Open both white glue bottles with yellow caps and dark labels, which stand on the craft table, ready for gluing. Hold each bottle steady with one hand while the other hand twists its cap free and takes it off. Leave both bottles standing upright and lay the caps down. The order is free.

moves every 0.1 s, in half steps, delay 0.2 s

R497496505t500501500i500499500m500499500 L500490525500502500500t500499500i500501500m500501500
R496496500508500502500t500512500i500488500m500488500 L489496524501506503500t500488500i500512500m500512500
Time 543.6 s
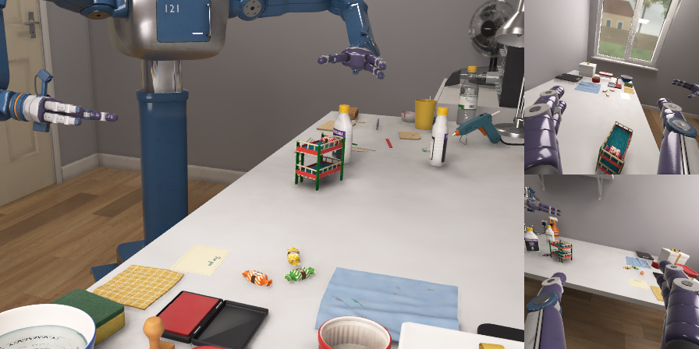C518 R416561537597505478479477405126t500425646i512574647m488574647e347487594 L557540602471507405405488528126t500575645i512426647m488426647e564499733

R506494497522496501500 L470498522498506504500i500512500m500512500
R525488500545488502500t500510499i500489499m500489499 L441506529500514504500t500489500i500511500m500511500
R543480505566482504500t500507499i500490499m500490499 L412518540501522507500t500493499i500504499m500504499
R556474506582482513500t500506500i500489500m500489500 L391530557499524515500t500495500i500504500m500504500
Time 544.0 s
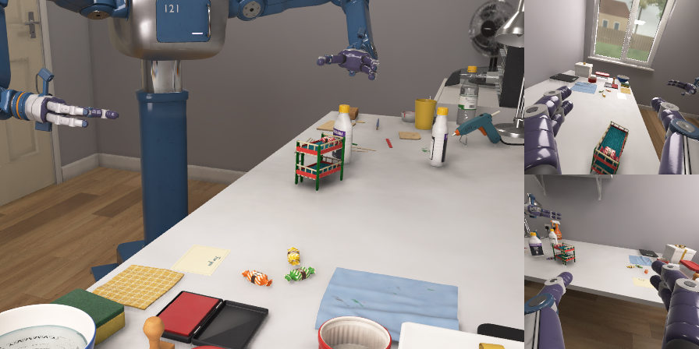C518 R418560537598509483483493402108t500437646i512561647m488561647e349485593 L550542602465505406407486534108t500563646i512438647m488438647e565490726

R561474506587484520500t500506500i500489500m500489500 L386538570496516523500t500501500i500502500m500502500
R561474506588490528500t500506500i500495500m500495500 L400544587494500536500t500495502i500510501m500510501
R560474508585496533500t500507500i500495500m500495500 L421550603496482548500t500499500i500501500m500501500
R561472509583502541500t500504500i500499500m500499500 L454556614503462549500t500491501i500507501m500507501
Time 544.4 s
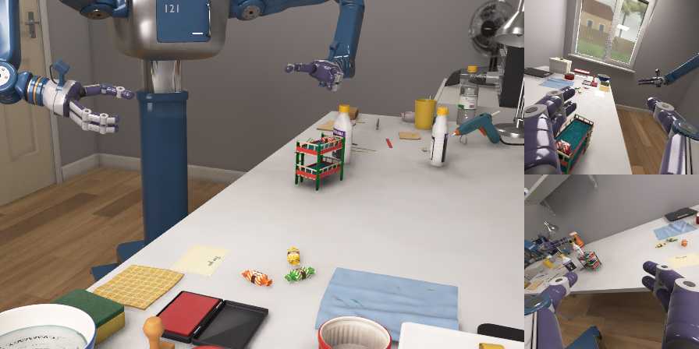C518 R431556538597526505491549413088t500444646i512550647m488550647e362478590 L527550613456495410414473543100t500560646i512443647m488443647e566492720

R564472508580506546500t500503501i500493500m500493500 L485560619511444542500t500502499i500498500m500498500
R564472508574514552500t500503500i500499500m500499500 L521566612520436522500t500502499i500498499m500498499
R564472508568520558500t500501500i500499500m500499500 L550574600528436499500
R566472509562528561500t500511499i500494500m500494500 L572578585532446474500
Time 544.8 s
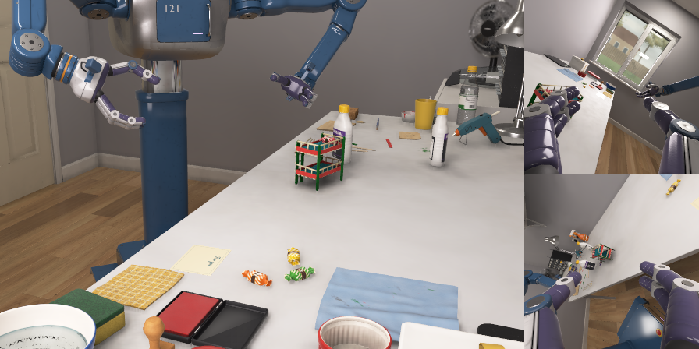C518 R444551539585547522468582452080t500449646i512545647m488545647e378470590 L523563634493492401415448510095t500557646i512445647m488445647e567503719

R566472509555536562500t500502500i500501500m500501500 L588580569533456457500i500499500m500499500
R565474511546542562500 L595578555532470447500
R562476511540546561500 L598576542527482442500
R550480509527540547500 L584558530521492454500
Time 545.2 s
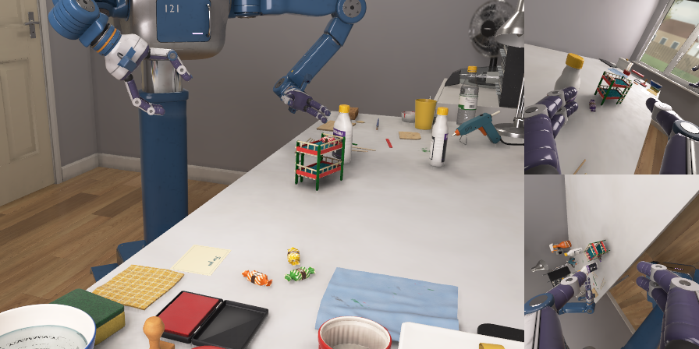C518 R458547540565571529427568496075t500454646i512545647m488545647e396463594 L540581648526511404408474472098t500558646i512443646m488443647e567508717

R534484509517532532500 L558536518512498470500
R516490509508520518500 L533518511506500485500
R502494505 L513504505
hold
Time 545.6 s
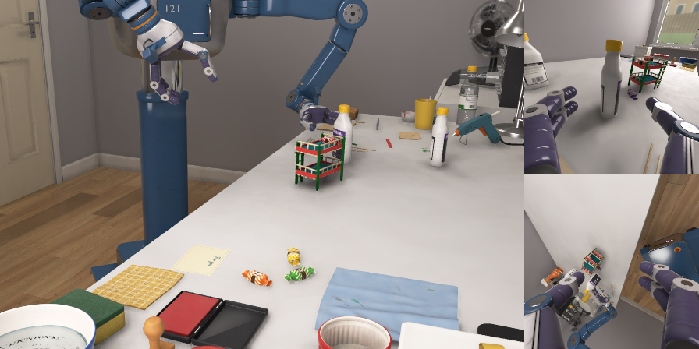C518 R466544541551582527414546523077t500452646i512547647m488547647e407460599 L553591653532514406405499468098t500558646i512443647m488443647e567511711

hold
hold
hold
hold
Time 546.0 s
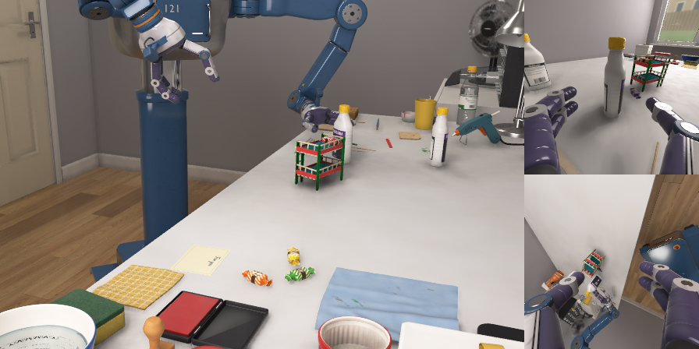C518 R466544541551582526414545524077t500452646i512547647m488547647e407460599 L554591653532514406405500467098t500558646i512443647m488443647e567510712

R496496507 L499494506
hold
hold
L500496504
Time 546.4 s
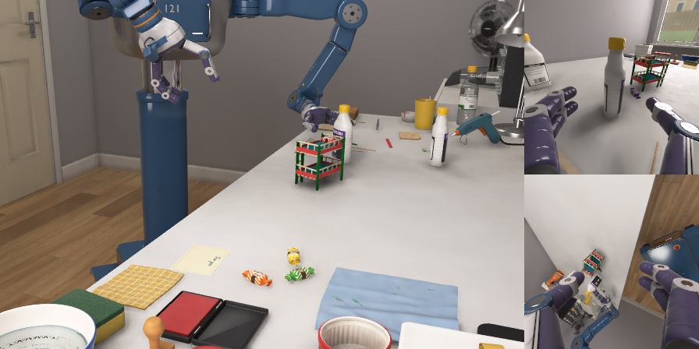C518 R466544541551582526414545524077t500452646i512547647m488547647e407460599 L553591653532514406406500467098t500558646i512443647m488443647e567510713

L500496504
L499496502t500492500i500507500m500507500
L502500492t500487500i500512500m500512500
L506502476i500512500m500512500
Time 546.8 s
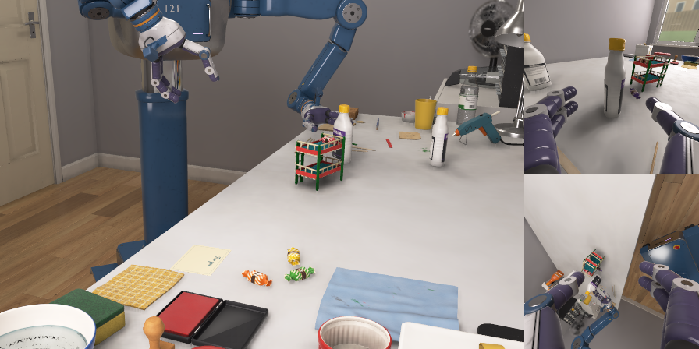C518 R466544541551582526414545524077t500452646i512547647m488547647e407460599 L553591653532514406405500467095t500557646i512444647m488444647e567510713

L513506452i500512500m500512500
L518508434t500497500i500512500m500512500
L520508435t500496500i500512500m500512500
L517504448t500494500i500512500m500512500
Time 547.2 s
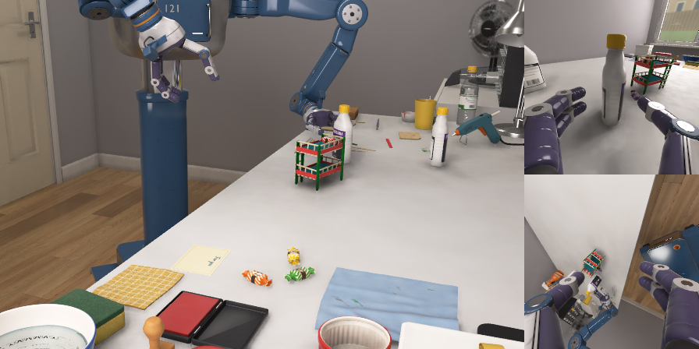C518 R466544541551582526414545524077t500452646i512547647m488547647e407460599 L556593643532514406405500468069t500546646i512459647m488459647e566510697

L511502467t500492500i500512500m500512500
R498496508 L505500487t500489500i500512500m500512500
Lt500488500i500505500m500505500
L501498503t500488500i500505500m500499500
